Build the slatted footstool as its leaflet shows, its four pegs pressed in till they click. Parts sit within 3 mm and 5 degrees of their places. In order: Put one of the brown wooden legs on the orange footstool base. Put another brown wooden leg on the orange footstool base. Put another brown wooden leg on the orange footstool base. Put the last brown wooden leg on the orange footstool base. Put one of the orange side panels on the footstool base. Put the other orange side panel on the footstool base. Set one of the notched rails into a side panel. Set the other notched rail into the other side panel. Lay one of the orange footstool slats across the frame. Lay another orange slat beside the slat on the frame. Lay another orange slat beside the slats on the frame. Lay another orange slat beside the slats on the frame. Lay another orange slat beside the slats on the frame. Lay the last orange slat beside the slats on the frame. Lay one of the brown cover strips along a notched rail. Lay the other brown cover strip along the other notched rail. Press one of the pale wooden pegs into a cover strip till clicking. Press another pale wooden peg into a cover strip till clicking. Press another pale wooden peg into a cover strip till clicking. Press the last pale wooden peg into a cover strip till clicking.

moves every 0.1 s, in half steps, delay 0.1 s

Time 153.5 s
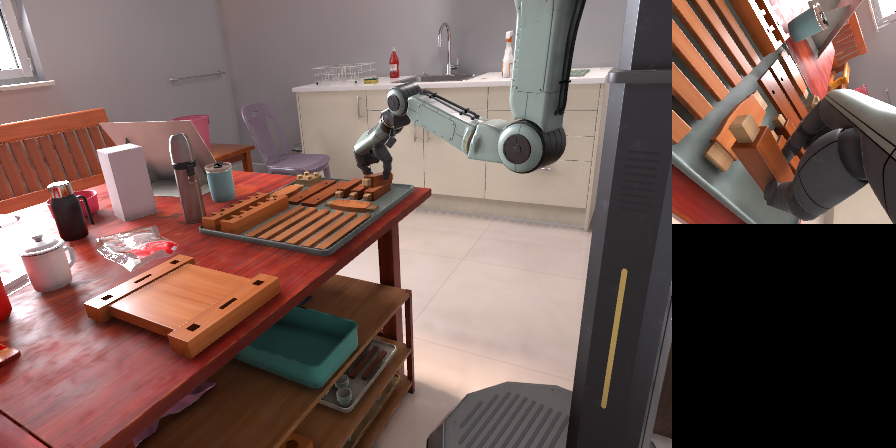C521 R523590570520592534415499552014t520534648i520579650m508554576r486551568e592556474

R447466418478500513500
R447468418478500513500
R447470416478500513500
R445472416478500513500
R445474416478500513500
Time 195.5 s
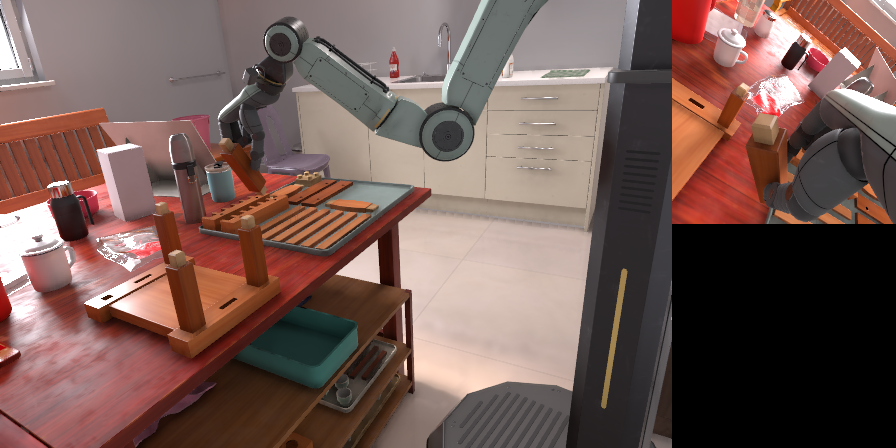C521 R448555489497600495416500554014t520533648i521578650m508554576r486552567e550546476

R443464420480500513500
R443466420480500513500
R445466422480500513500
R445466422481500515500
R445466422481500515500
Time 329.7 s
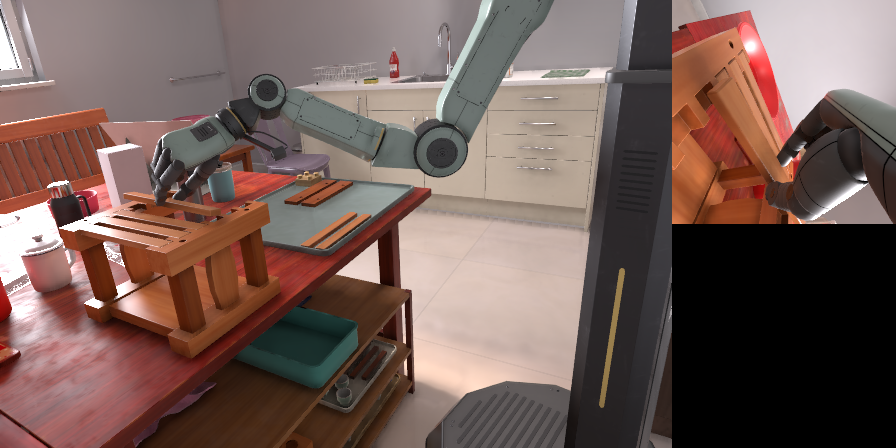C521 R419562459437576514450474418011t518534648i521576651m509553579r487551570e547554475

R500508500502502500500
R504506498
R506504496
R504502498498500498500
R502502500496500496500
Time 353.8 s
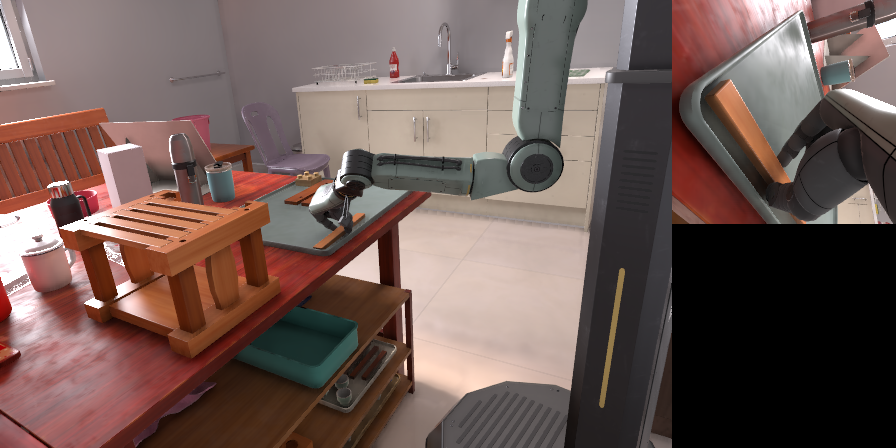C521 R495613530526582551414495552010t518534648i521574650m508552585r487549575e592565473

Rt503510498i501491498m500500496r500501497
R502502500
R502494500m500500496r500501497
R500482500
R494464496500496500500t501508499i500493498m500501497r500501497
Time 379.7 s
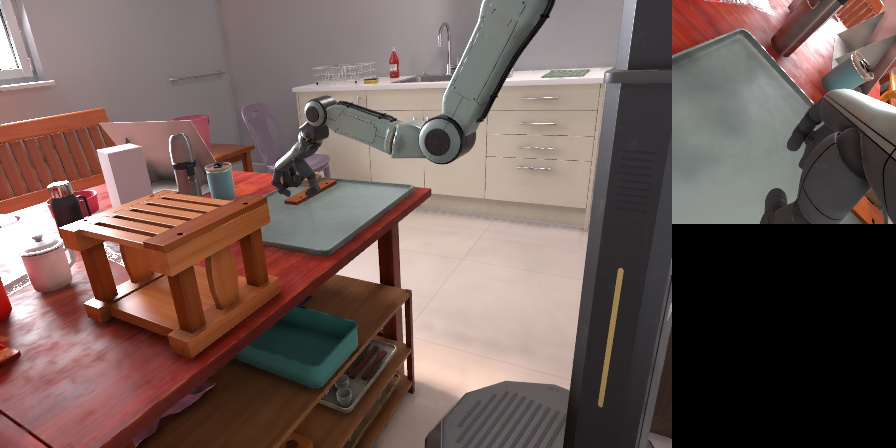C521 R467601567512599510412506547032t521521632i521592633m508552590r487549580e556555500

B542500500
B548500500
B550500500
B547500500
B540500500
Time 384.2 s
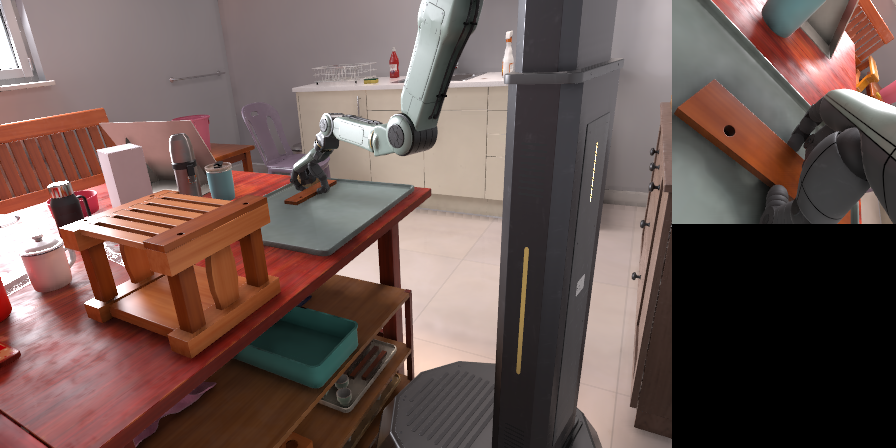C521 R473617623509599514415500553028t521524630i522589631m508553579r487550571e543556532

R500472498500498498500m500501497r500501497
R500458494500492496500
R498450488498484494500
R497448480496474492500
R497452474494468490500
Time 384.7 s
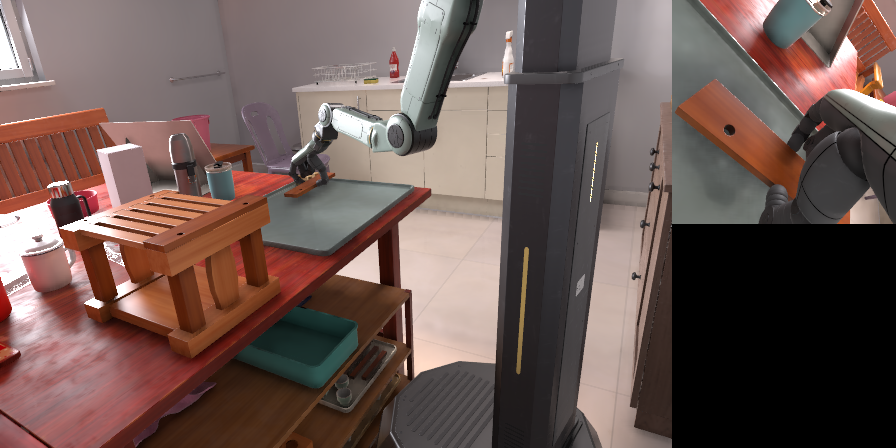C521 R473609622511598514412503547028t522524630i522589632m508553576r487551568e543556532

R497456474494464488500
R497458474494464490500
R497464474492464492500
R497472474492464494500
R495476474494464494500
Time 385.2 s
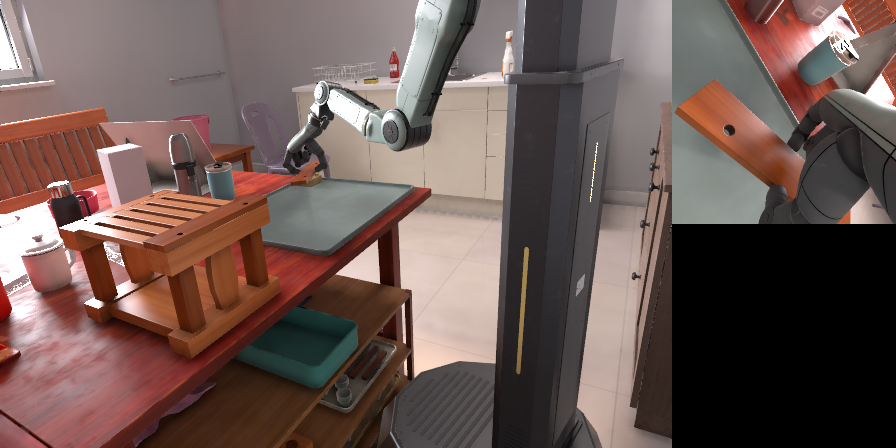C521 R472597614515598514402513515028t522524630i522589632m508554576r487551568e540554537

R495484474494464496500
R495490474494462498500
R497498474496462500500
R497506474496464500500
R495512476494464502500
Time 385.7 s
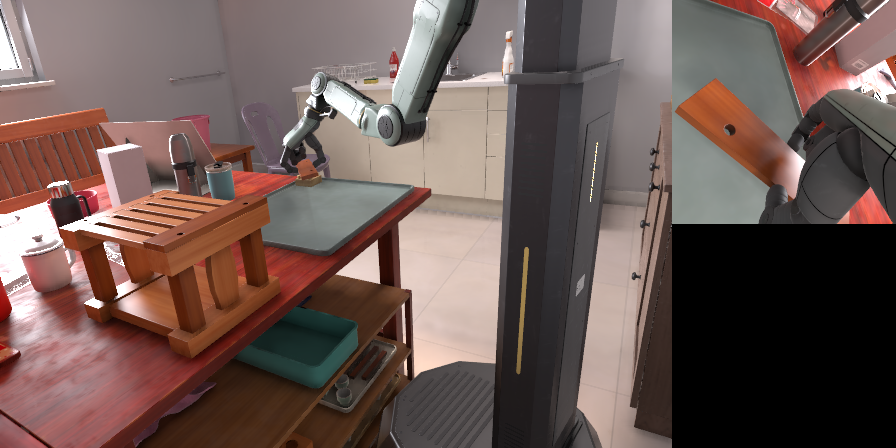C521 R471594606512598516404516476028t522524630i522589632m508554576r487551568e538552540

R493518476494464504500
R495522476496464506500
R495528478496464506500
R495532478496466508500
R493536476496466510500
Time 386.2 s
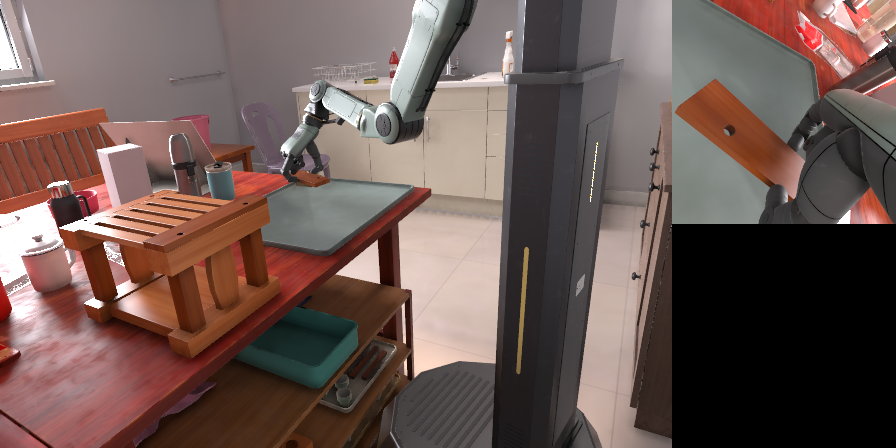C521 R469599601503599515416511446028t522524630i522589632m508554576r487551568e537551542

R495542476496464510500t499505498i501495498m500501500r500501500
R495544478496466512500
R495536482496472510500
R496526488498478508500
R498514492500488504500
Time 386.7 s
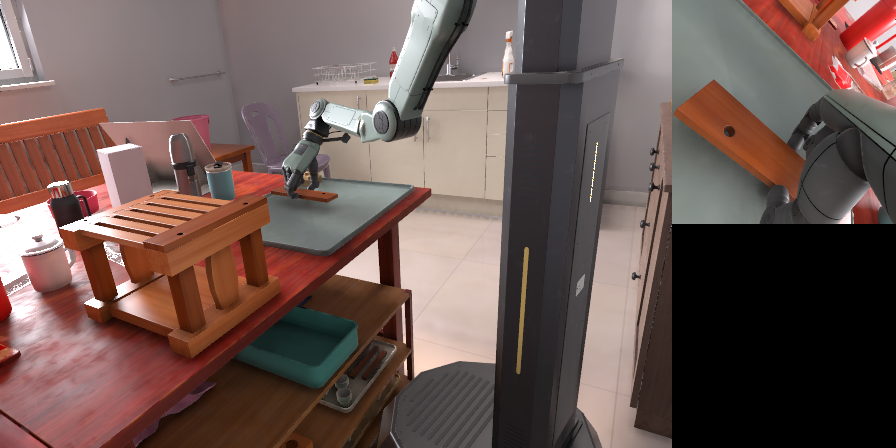C521 R467611594489599511437501422028t521524630i522589631m508554576r487552568e536549544

R500504496500496502500
hold
hold
R500500500
R500502500
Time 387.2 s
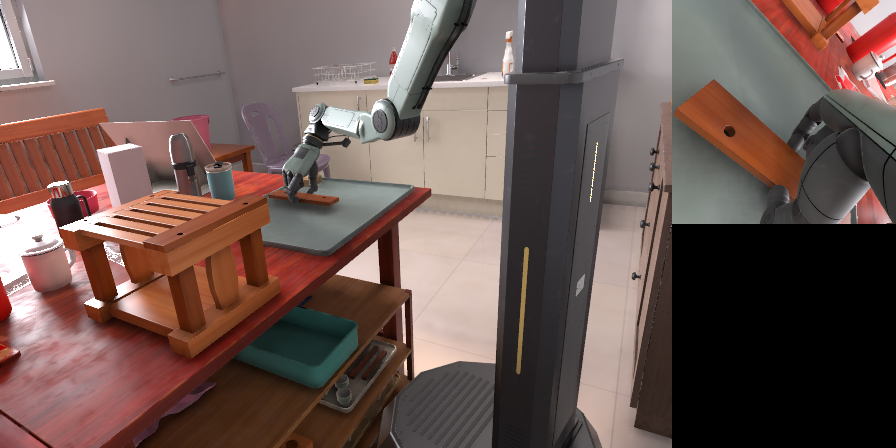C521 R467612593486599510442500419028t521524630i522589631m508554576r487552568e535549544

R500506500
R500510500
R500514500
R500516500
R500514500
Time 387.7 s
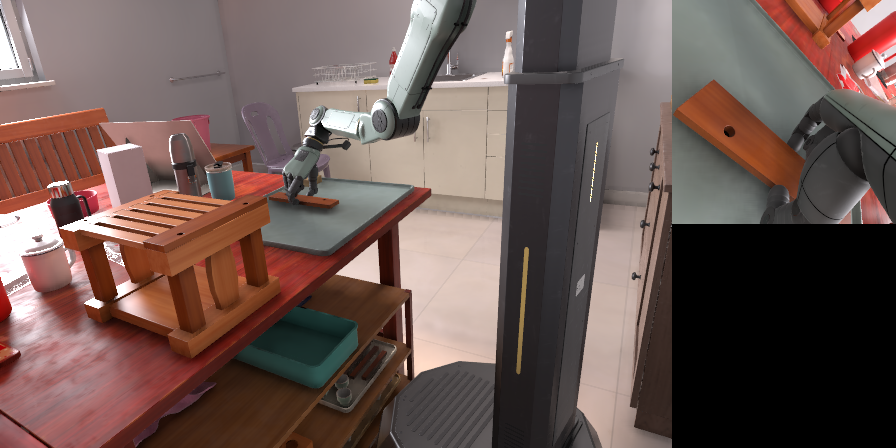C521 R466615593486599510442500419028t521524630i522589631m508554576r487552568e535549545

R500510500
hold
R502502500
Rt501504499
hold
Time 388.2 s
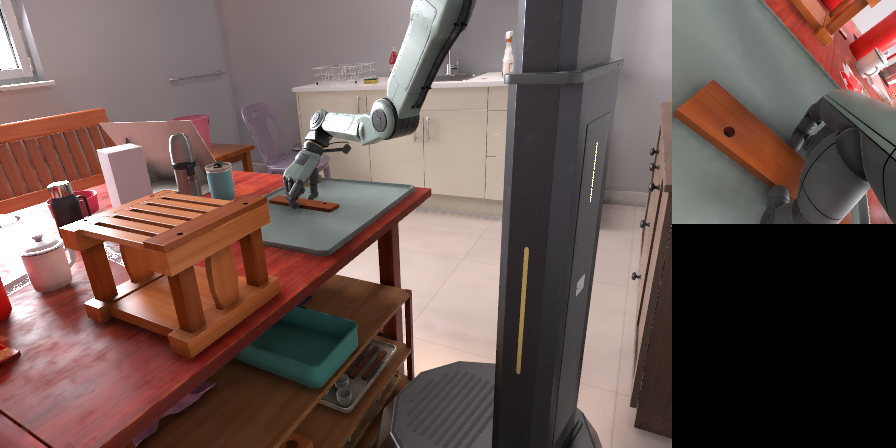C521 R467617593486599510442500419028t521524630i522589631m508554576r487552568e535548545

hold
Rt500502500i500498500
R500498500t499500500i500500501
Ri500501500
Rt500499500
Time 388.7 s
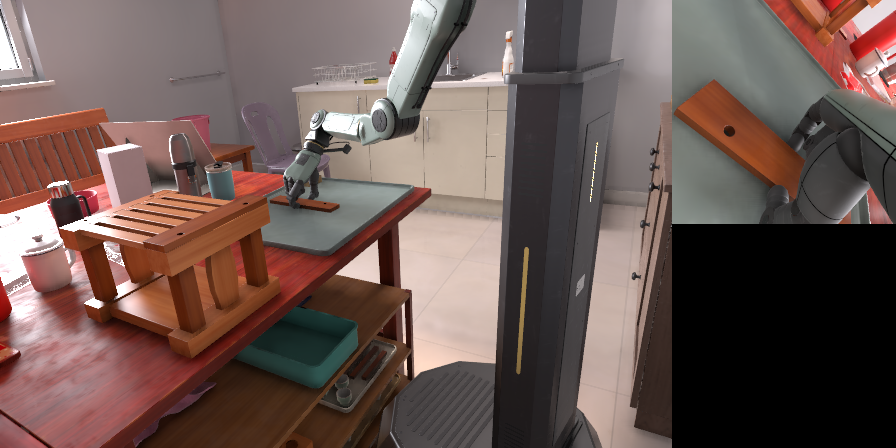C521 R467617593486599510442500419029t521523630i522589631m508554576r487552568e535549545

Ri500501499
R500498500t500498500i500501500
Rt497495505i499504506
Rt498496505i499503506
Rt499498503i499502503m500499503r500499503
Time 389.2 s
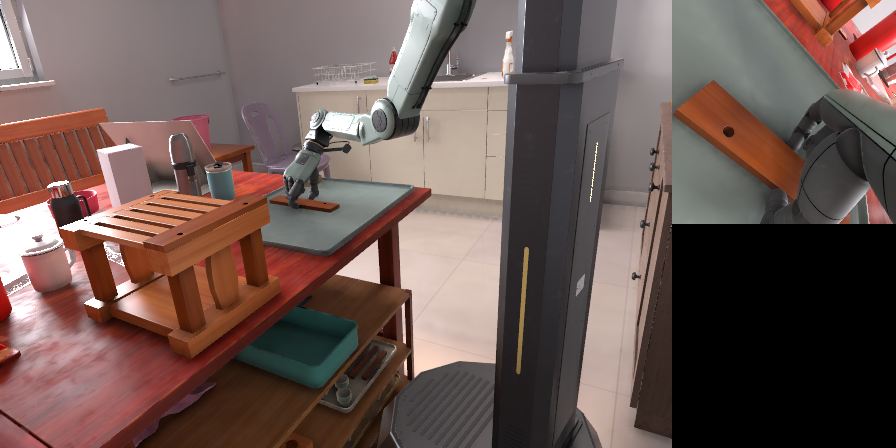C521 R467617593486599510442500419035t520519633i522591634m508554576r487552568e535549545

Rt499500500
R498504498i499503501
R498494498m500500501
R500482498t501500500
R500472500500506500500t502500500m500499503r500499502
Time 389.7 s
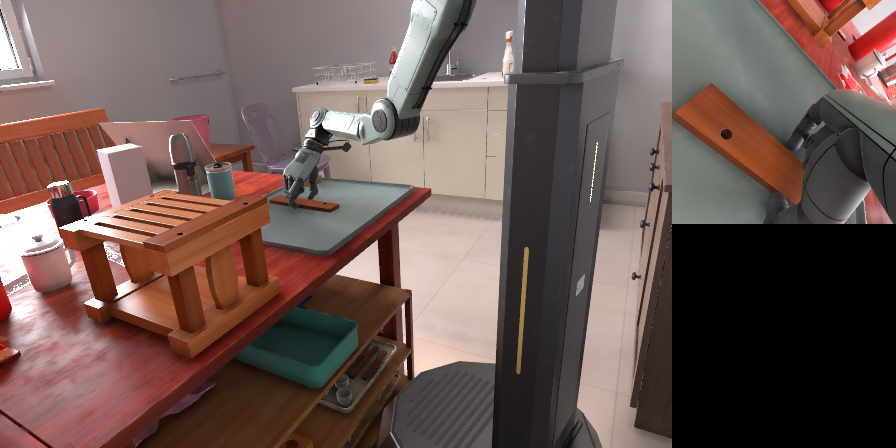C521 R467615593486599510442500419036t518519634i520594636m508553579r487551571e535549545

R500470500498514500500t503502498i501498497m500499511r500498509
R500482500498524500500t501503499i500497499m500499509r500498508
R500496500498532502500t501501498i501498498m500500506r500499506
R500502500498536502500t500500499
R500500500498538502500i500500499
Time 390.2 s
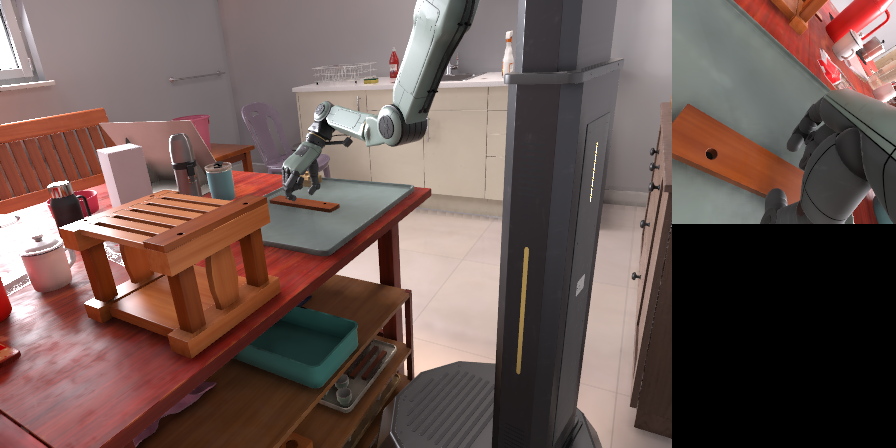C521 R467611593488599511426498433032t521521632i521592634m508552589r487548579e539552540

R500500498498538502500
R500502498498536502500
R500502500498536502500
R500500500498536502500
R500500498498536502500
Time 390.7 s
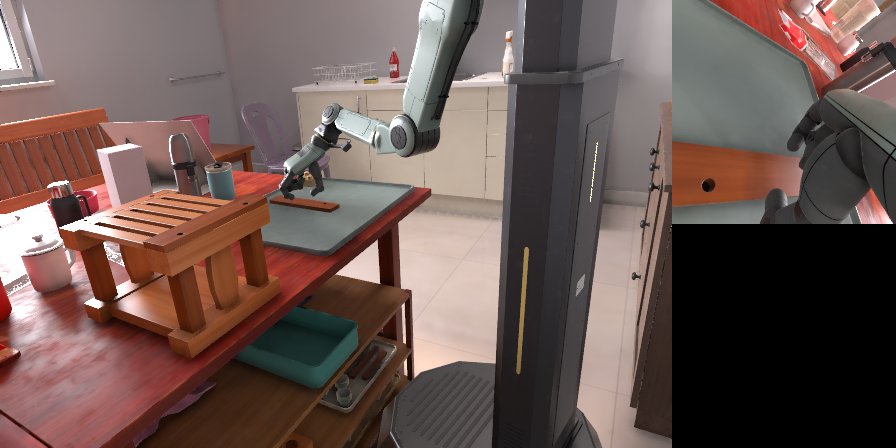C521 R467611593491599512407496464032t521521632i521592634m508552589r487548580e545557531

R500500498498536502500
R500500500498536502500
R500500500500536502500
R500502498500536502500
R500502498498536502500
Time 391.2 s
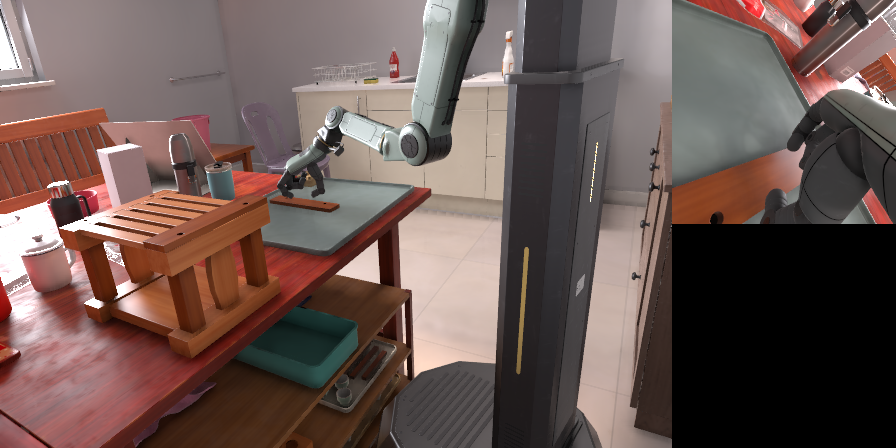C521 R467611593494599513400493502032t521521632i521592634m508552589r487548580e550561520

R500500500498536502500
R500500500498536502500
R498500500498536502500
R500500500498536502500
R500500500500536502500
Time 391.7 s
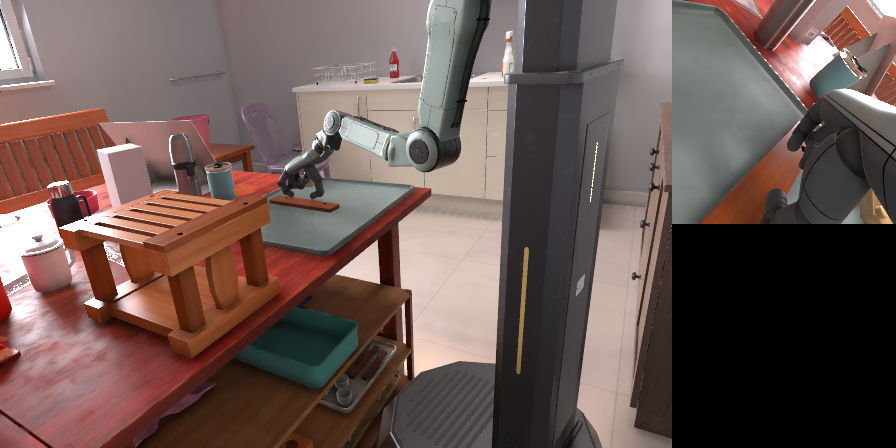C521 R467611593496599512406492533032t521521632i521592634m508552589r487548580e553563515

R500500500500536500500
R500500498498536500500
R498500498498538502500
R500502500498538502500
R500500500498536502500
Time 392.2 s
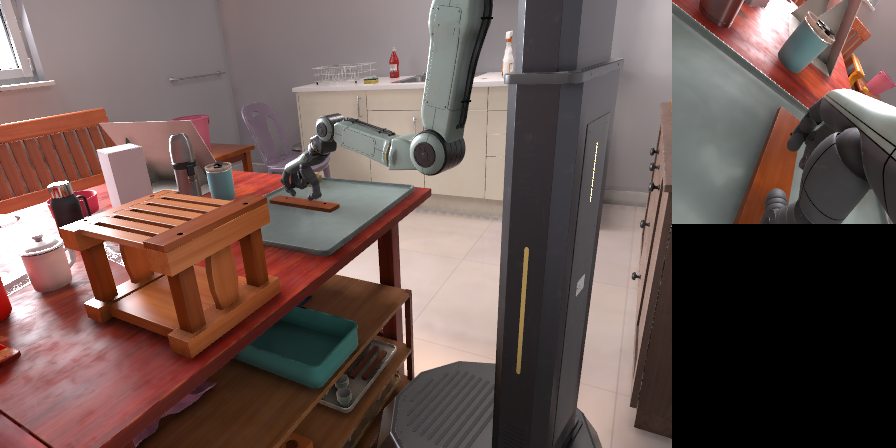C521 R467611593499599511424492565032t521521632i521592634m508552589r487548580e554563510

R500500500498536502500
R500500500498536500500
R500500500498536500500
R498500500498536502500
R500500500498536502500
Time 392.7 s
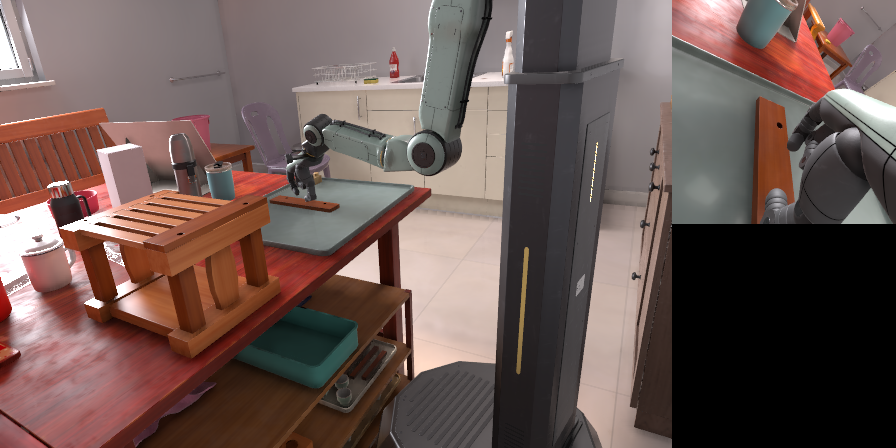C521 R467611593501600509451493587032t521521632i521592634m508552589r487548580e552563510

R500500500498538500500
R500500500498538500500
R500500500498536502500
R500500500498536502500
R500500500498536500500
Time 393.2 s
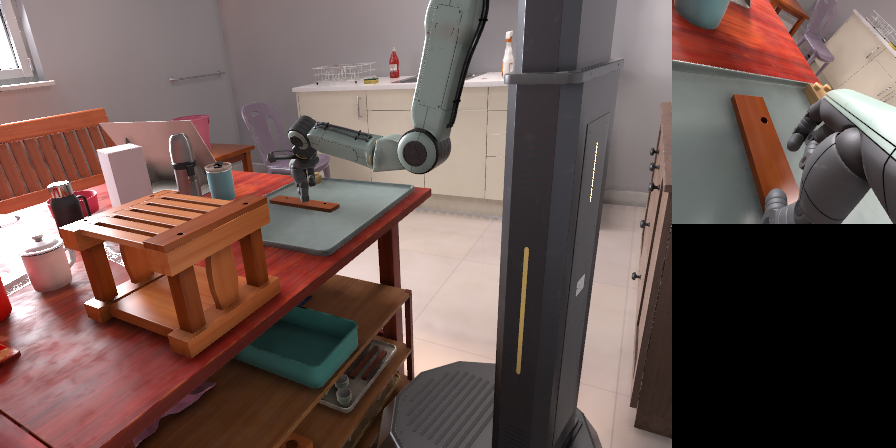C521 R467611593501600506486494599032t521521632i521592634m508552589r487548580e547562511

R500500500496536500500
R500500500496536502500
R498500500498536502500
R500500500498536500500
R500498502498536500500
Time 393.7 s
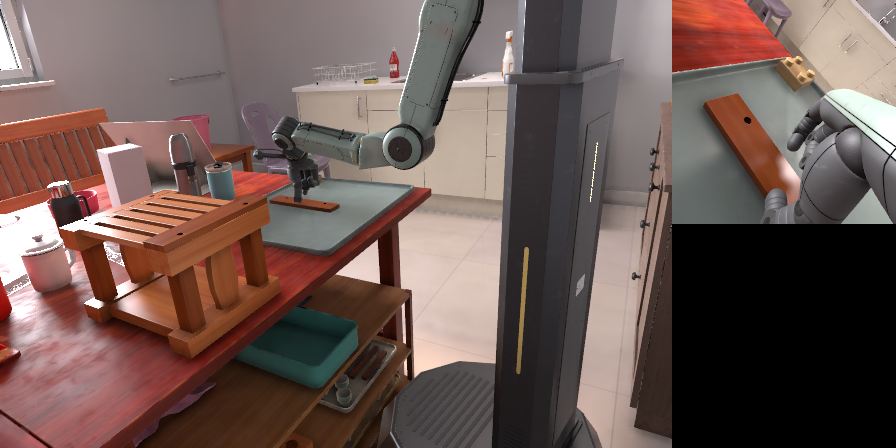C521 R467611593501600503521497598032t521521632i521592634m508552589r487548580e539560515

R500500502496536500500
R500500500496536502500
R500500500498534502500
R500500500498526500500
R500498498498516500500
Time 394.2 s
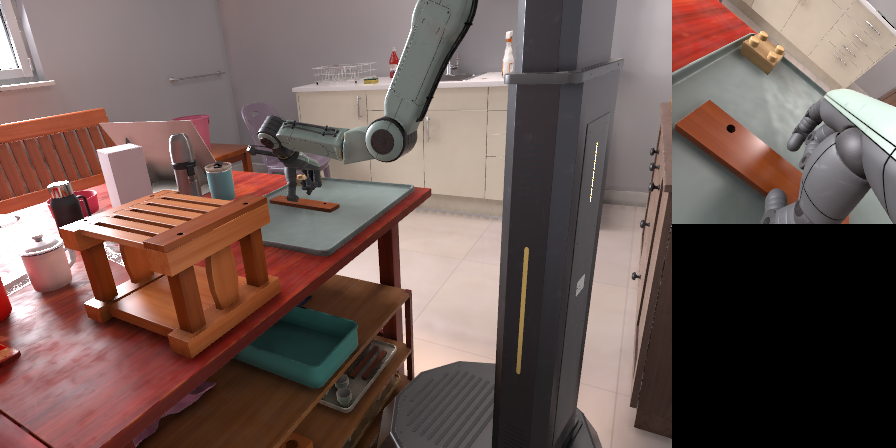C521 R467611593500600501553499585032t521521632i521592634m508552589r487548580e529556520

R500498500498508500500
hold
R502500500
hold
hold
hold
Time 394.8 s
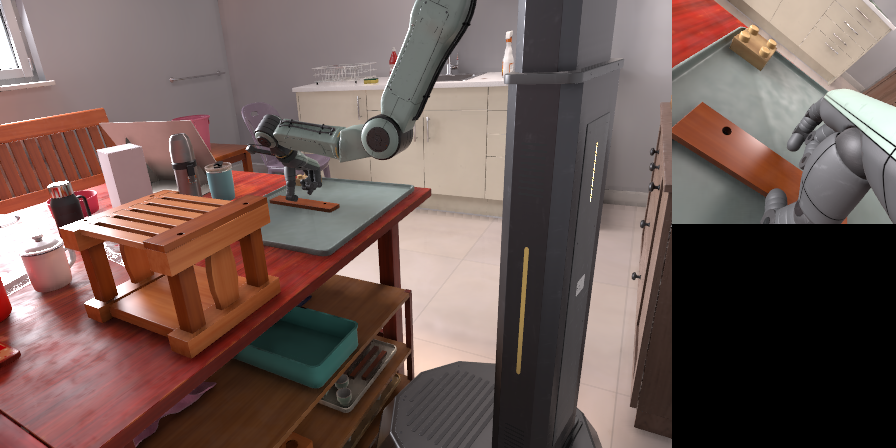C521 R468611593500600500557500582032t521521632i521592634m508552589r487548580e527555521

R500514500
R498524502502502500500
R498524502
R500520500500500500500
R500514500
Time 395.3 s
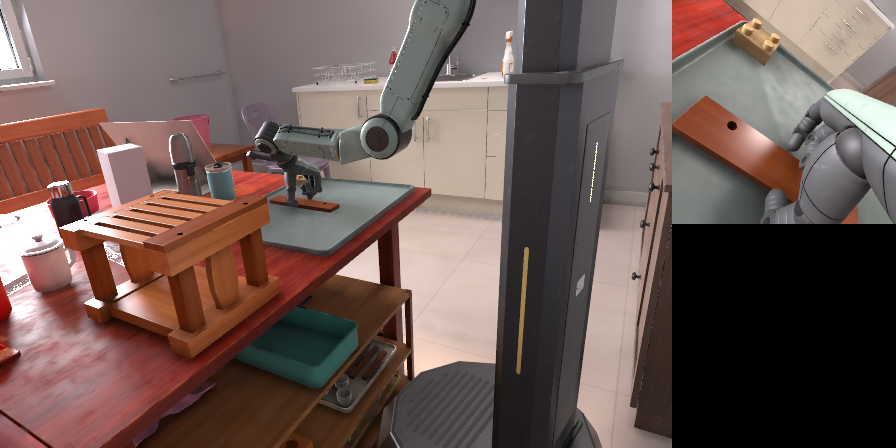C521 R467616593500600500558500582032t521521632i521592634m508552589r487548580e527554521

R500508500t501502497i501498497
R500504500t501505497i501495497
R500504500
Rt500500501i500500501
Rt500501501i500498500m500500498r500500498
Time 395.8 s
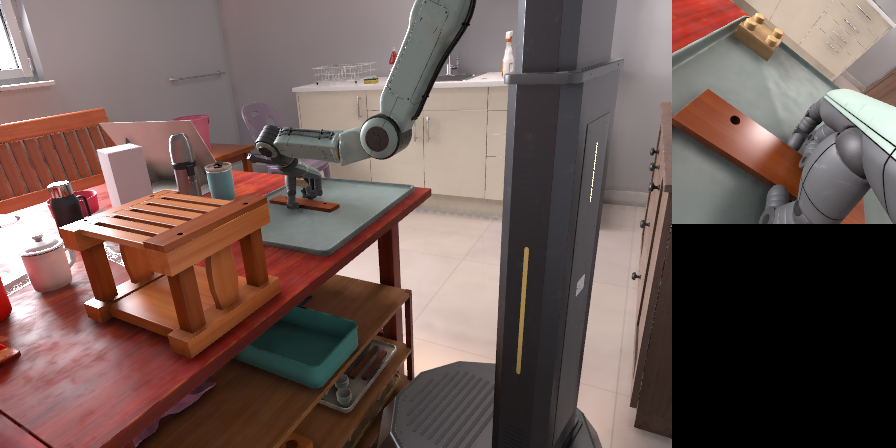C521 R467618593500600500558500582028t522523629i522589631m508552589r487548580e527554522

Rt500504500i501495499m500500496r500500496
Rt500505500
Rt500505499m500500496r500500496
Rm500500496r500500497
Rm500500496r500500497
Ri500495498m500500496r500501497
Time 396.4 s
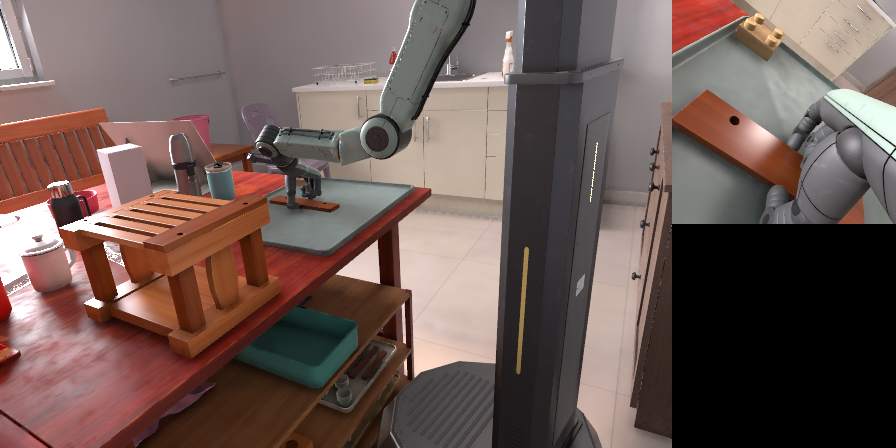C521 R467618593500600500558500582027t521524630i522589631m508552583r487549574e527554522

Rm500500496r500501497
R500496500t501506497i501494497m500500496r500501497
R500486500
R494472496500498500500i501495498m500501498r500501498
R486460491500494500500
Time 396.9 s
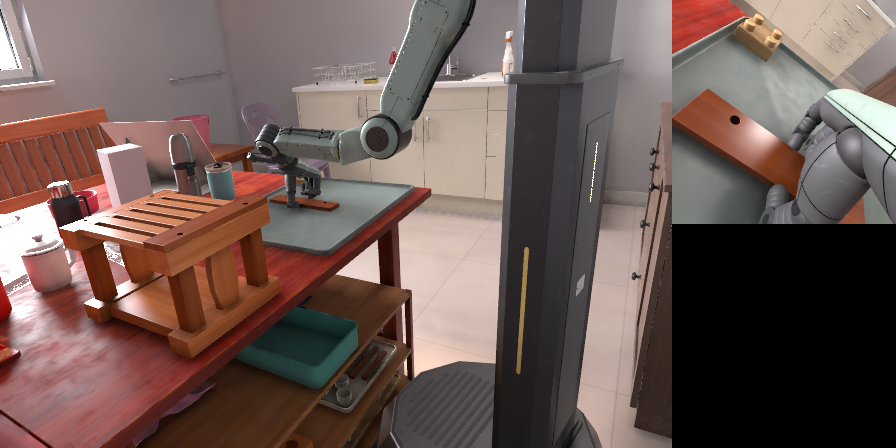C521 R467616593500600500558500582027t522525629i522589630m508552577r487550569e527554521

R469452479498488500500t500505499m500501499r500501498
R445450464498480500500
R428450455498474500500
R422450451496472500500
R424452449496472502500
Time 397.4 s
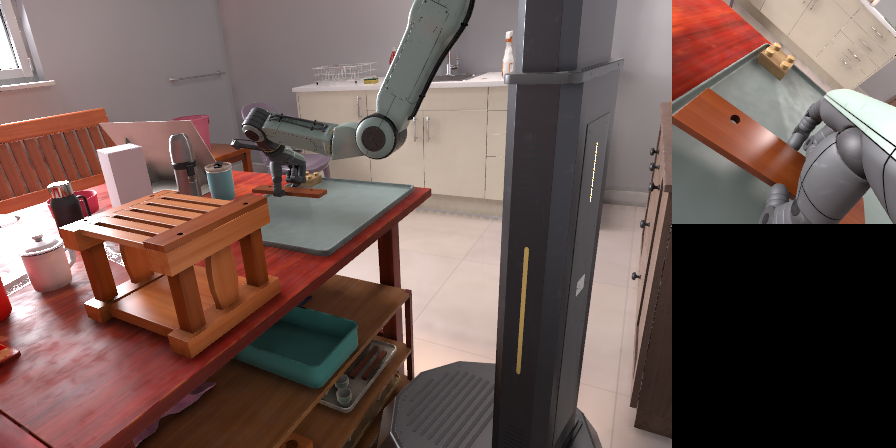C521 R456604585500600499545501589027t522525629i522589630m508554576r487551567e523553519

R428452449496472502500
R430454445496470500500
R430452441496470502500
R432456438498472502500
R434456436498472502500
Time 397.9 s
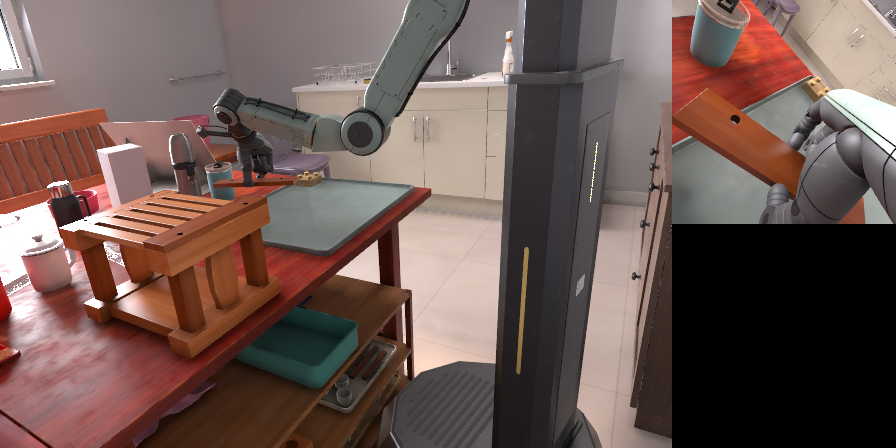C521 R436591570500600496518504598027t522525629i522589630m508554576r487551567e514549515

R437458432498470500500
R439458430498470500500
R441460426498470502500
R443462424498470502500
R447464422498472502500
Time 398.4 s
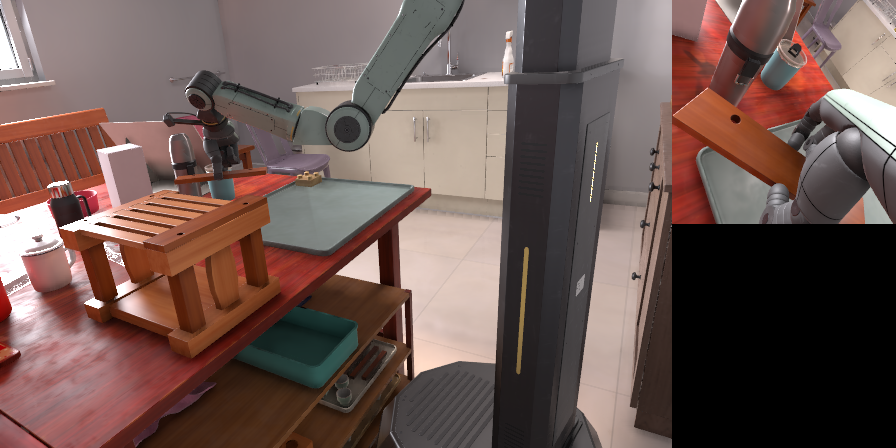C521 R418579550501600495489505599027t522525629i522589630m508554576r487551567e506545509

R449464420498470502500
R453468416500470500500
R455470414500470500500
R459470411500470502500
R463472409500470502500
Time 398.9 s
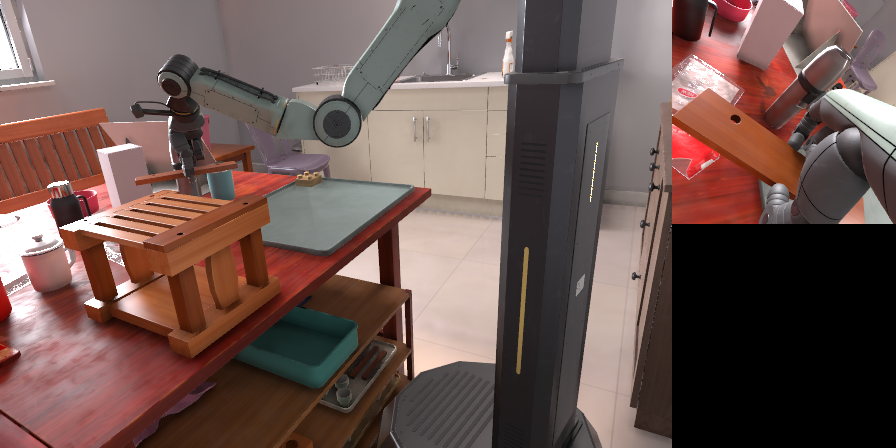C521 R404570527503600496461505592027t522525629i522589630m508554576r487551567e499540501

R465472409500470502500
R469474407500470502500
R472476405500470502500
R474478405500470502500
R478478403500470502500
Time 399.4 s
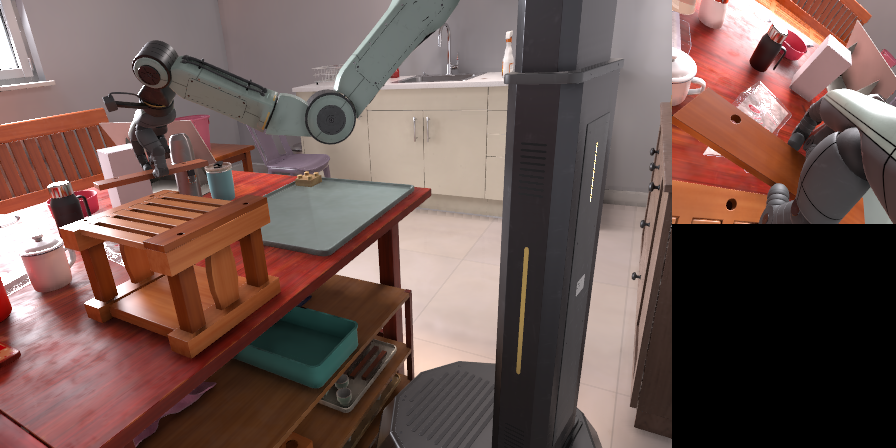C521 R395562501502600498436503577027t522525629i522589630m508554576r487551567e495536491

R480478403502468504500
R483488409502470504500
R485504420500476502500
R490524446500484502500
R495544478
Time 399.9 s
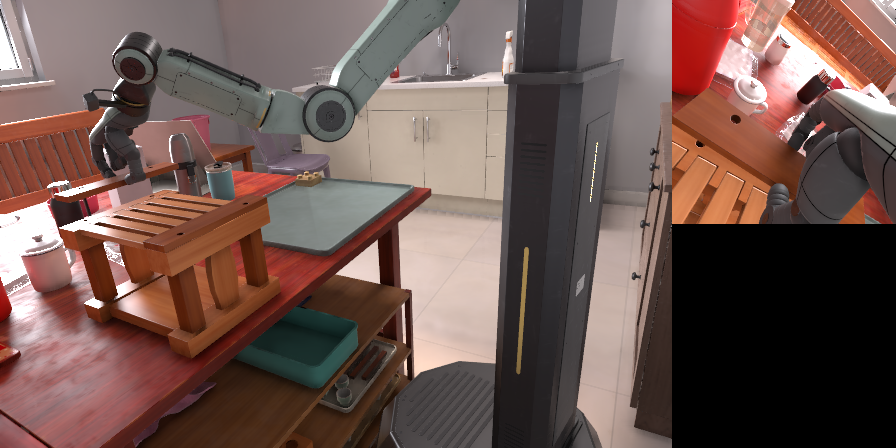C521 R389560473501600501416500555027t522525629i522589630m508554576r487551567e494534480

R500542496498498500500
R502518502
hold
hold
hold
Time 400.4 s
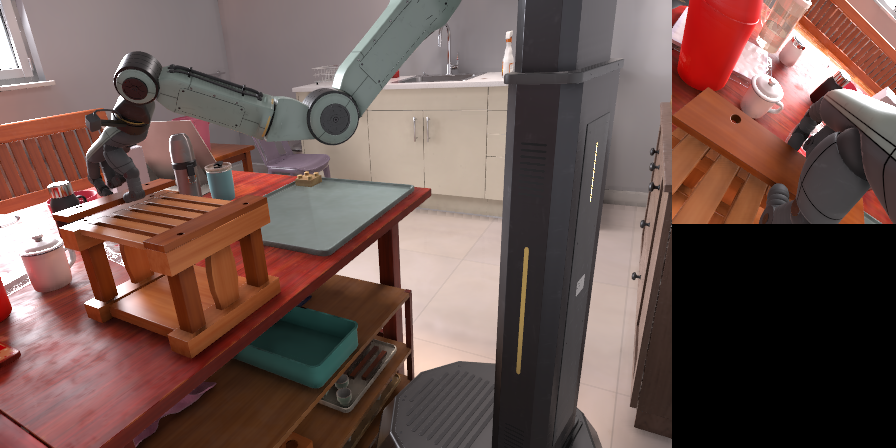C521 R389566472501600500415500553027t522525629i522589630m508554576r487551567e495535480

R500504502
R502506502
R504510502502500500500
R504512502
R504512500
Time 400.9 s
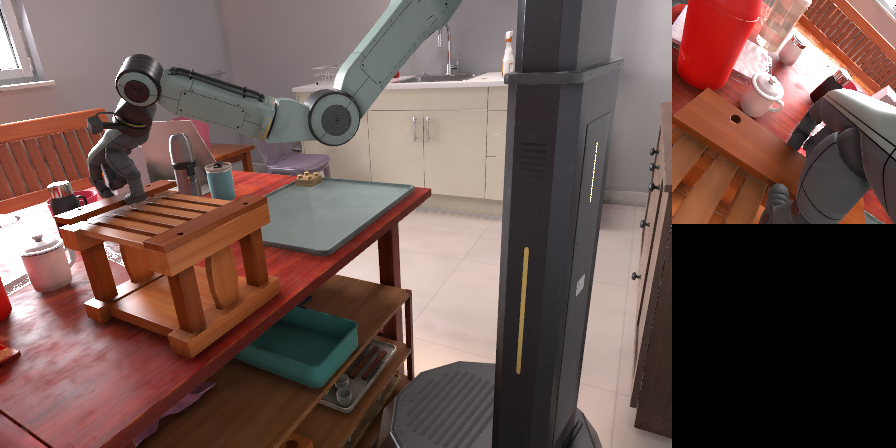C521 R389568472501600501415500553027t522525629i522589630m508554576r487551567e496536480

R502508500
R500504500
R500502502
hold
hold
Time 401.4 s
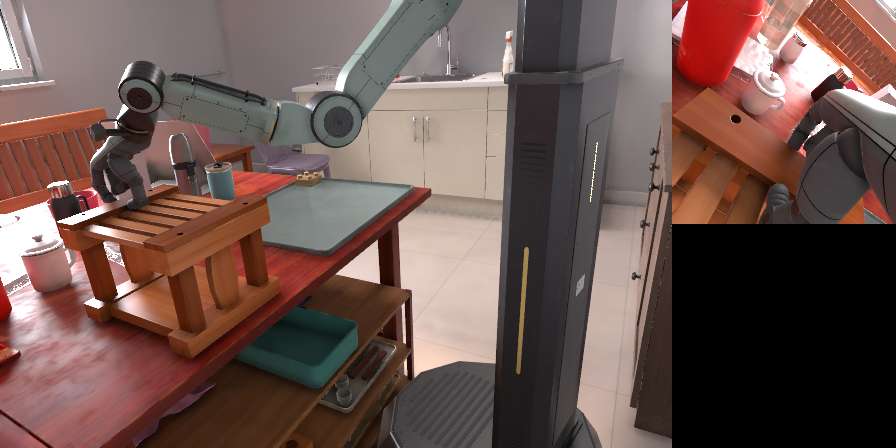C521 R389570472501600501415500553027t522525629i522589630m508554576r487551567e497536481

hold
Rt500502499i500497499
R500498498t500501500i500499500
Rt500499500i500501500
R500498500i500500501
Rt500498500i500501502
Ri500501502
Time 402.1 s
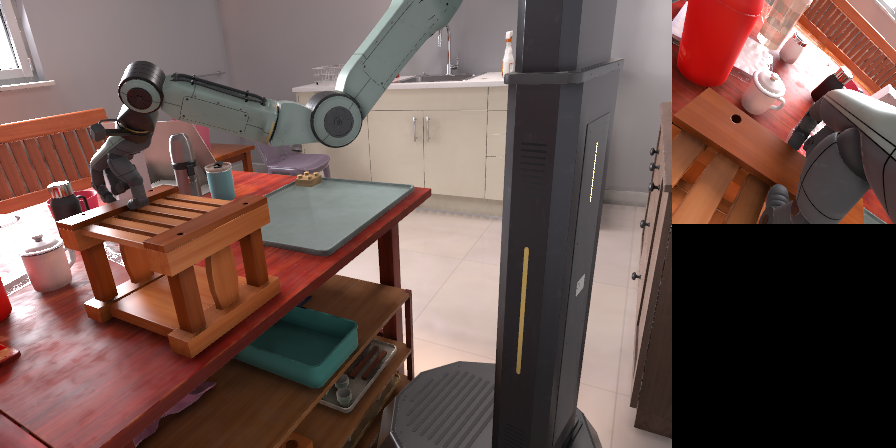C521 R389570472500600501415500553030t522523629i522591631m508554576r487551567e497536481

R500498500t497497503i499503505
Rt499497503
Rt499498504i499500502m500499506r500498505
Rm500498509r500499506
R502498500i500499499m500499508r500499506
R502492500t500499501r500499504
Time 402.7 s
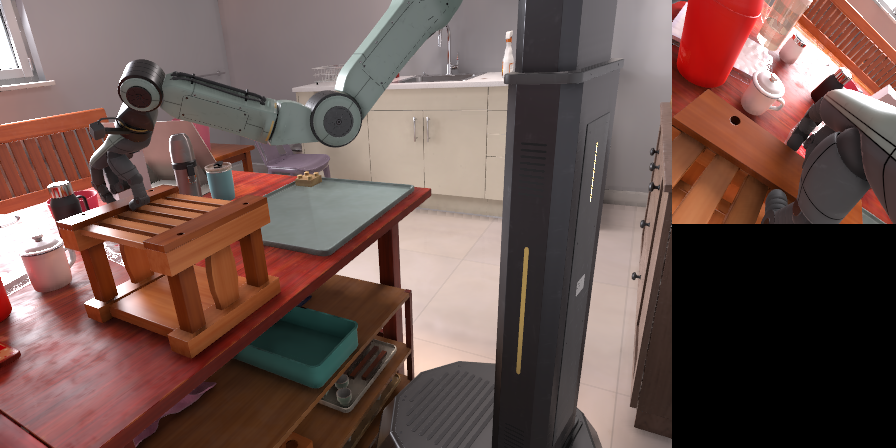C521 R389570472500600501415500553033t520521633i521593636m508552581r487549571e497536481

R500480500t501501496i500499497m500501506r500499507
R500454500502502500500t502505495i501496495
R502434506t502509496i502493496
R511440526500502500500t501510498i502491498
R522462551500506500500i501495500
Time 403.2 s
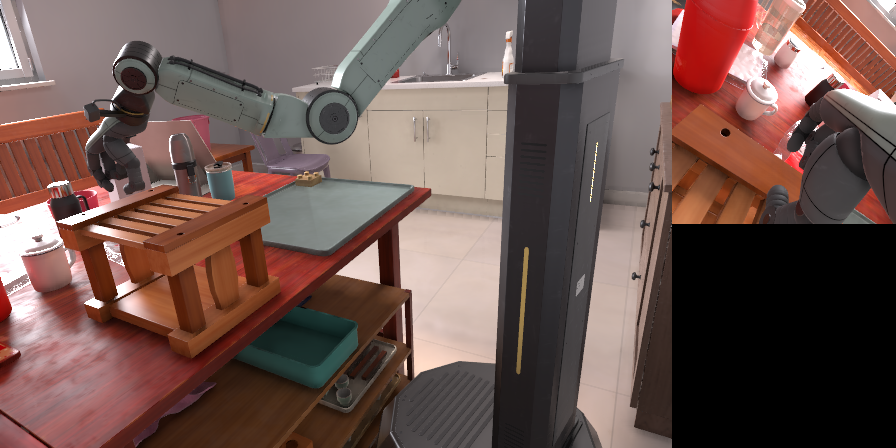C521 R390560473500600502416499554026t522525629i522588631m508553590r487549580e495534480

R531488575500510498500t500505500i500495500
R537508591500512498500t500496500i500499500
R539516595500512500500t500498500i500497499m500500498r500500498
R539516595500512500500i500498500m500499500r500499500
R539516595500512500500t500503500i500498500r500500501
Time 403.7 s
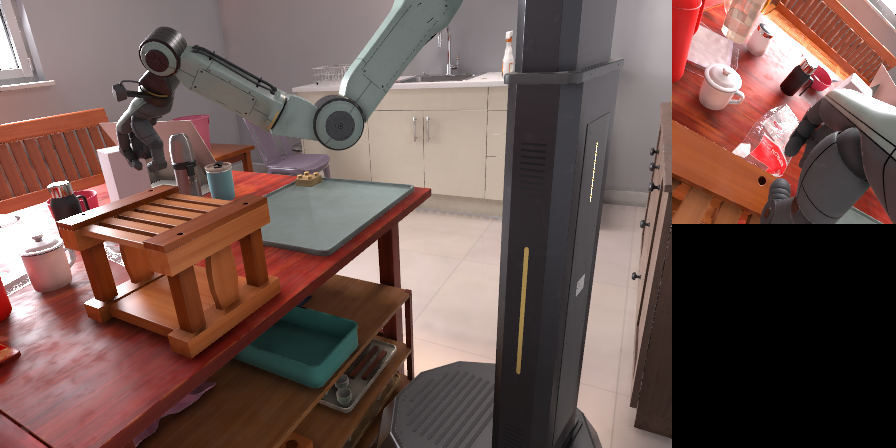C521 R398557493500600501421499561018t522529629i523581630m508553589r487549580e500540489

R540516597502512500500t500501500i500499500m500500501r500500501
R540518597502512498500t500503499i500497499m500500498r500501498
R539518595500512498500t500502500i500499500m500501500r500500499
R539520595500512500500t500501500i500499500
R539520595502512500500t500501501i500501501r500500501
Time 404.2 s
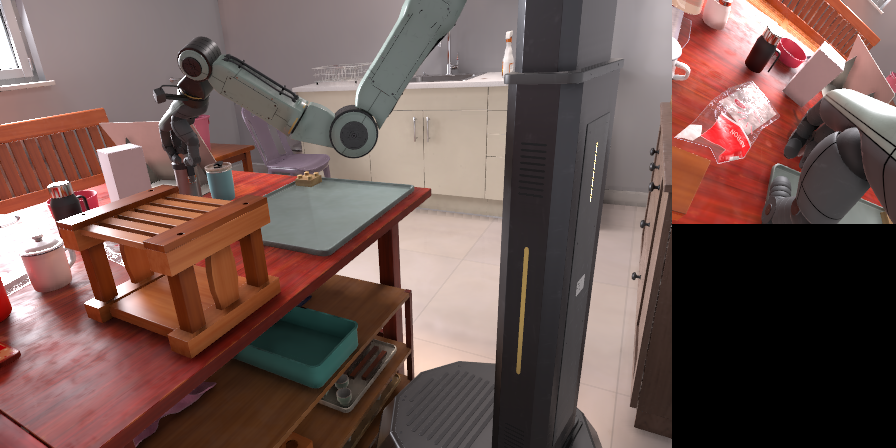C521 R410562523500600501429500571013t522533628i523578630m508552589r487549579e510548502

R539520595502512500500i500501500r500500501
R539522595502512500500
R539522595500512500500
R539524593500512500500
R539524593502512500500
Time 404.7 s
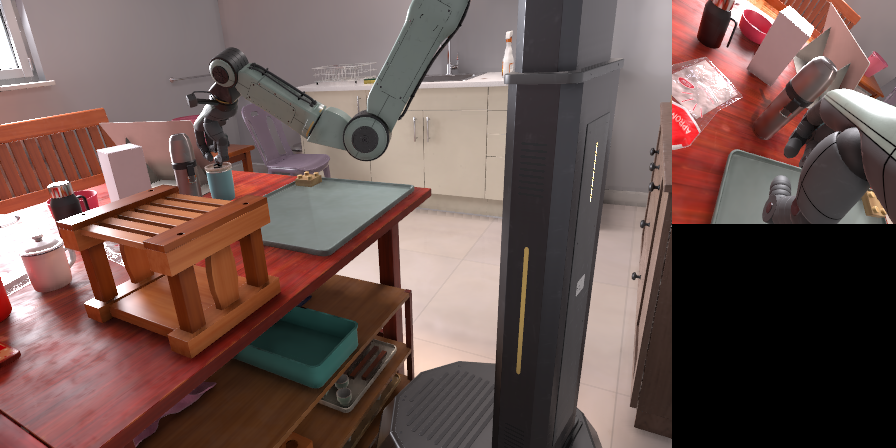C521 R420568547500600501437500578013t522534629i523579630m508553589r487548580e516551510

R539526593502512500500
R539528593502512500500
R537528593502512500500
R537530593500512502500
R539532593500512502500
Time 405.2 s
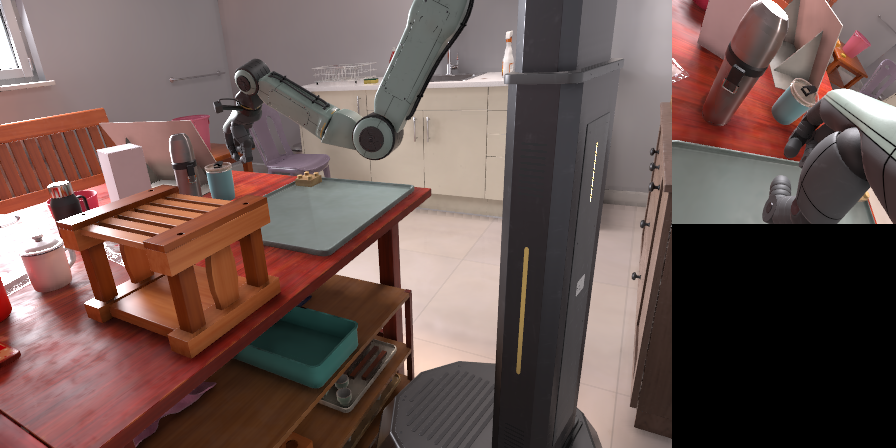C521 R431575573501600501446499584013t522534629i523579630m508553590r487548580e522553518

R539532591502512500500
R539532591502512500500
R537532591502512500500
R537534591502512500500
R537534591502512502500
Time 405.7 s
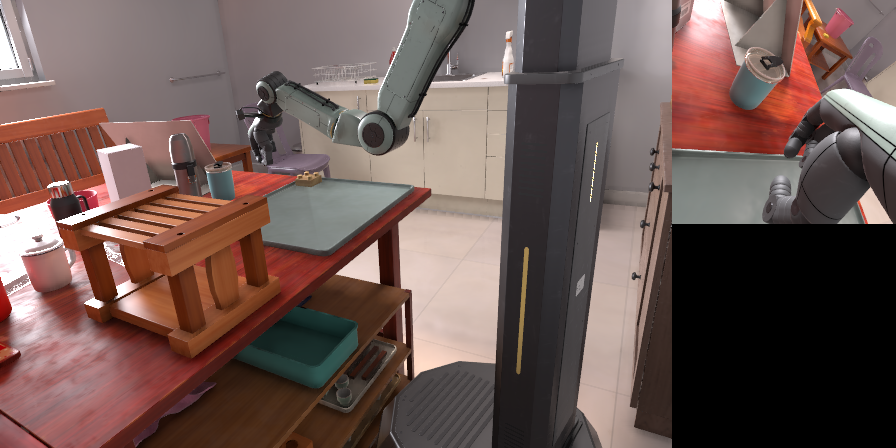C521 R442585599500600501456499590013t522534629i523579630m508553590r487548580e526553526

R537534591502512502500
R537536591502512500500
R537536591502510500500
R537538589502510500500
R537536589502512502500
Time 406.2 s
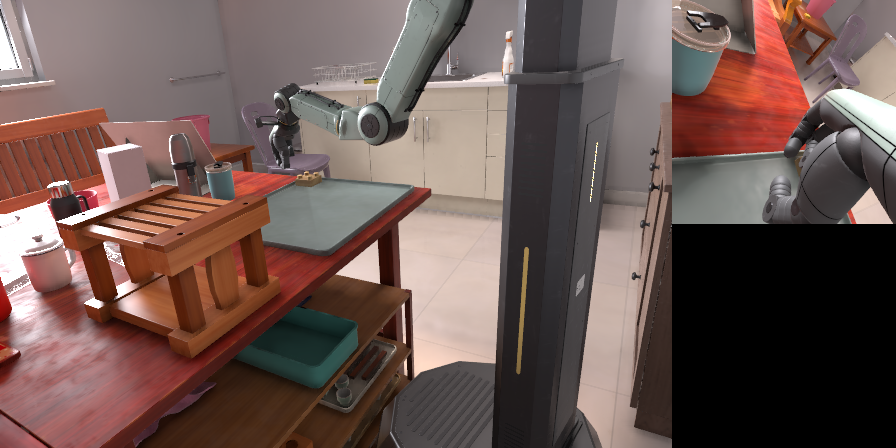C521 R452595625500600501466499594013t522534629i523579630m508553590r487548580e527549537

R535536589502512502500
R533534585502512500500
R526526565502508500500
R518516541502504500500
R507508518
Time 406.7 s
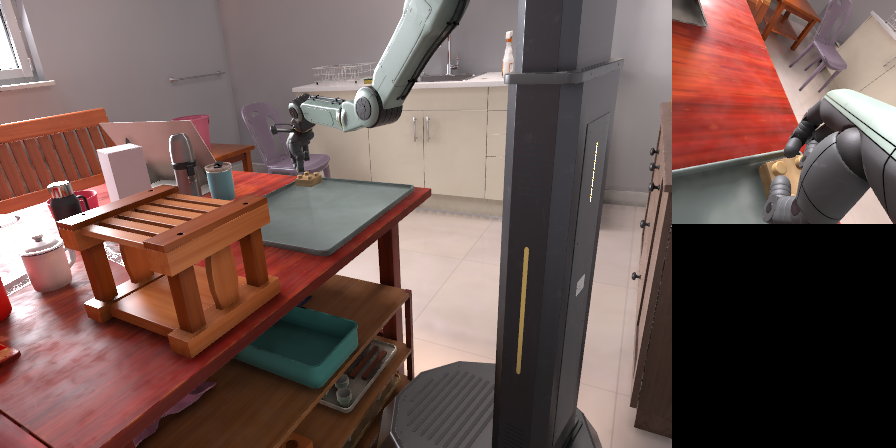C521 R462605648500600501476499597013t522534629i523579630m508553590r487548580e525541551

R500500506502502500500
hold
hold
R498512498
R496524498
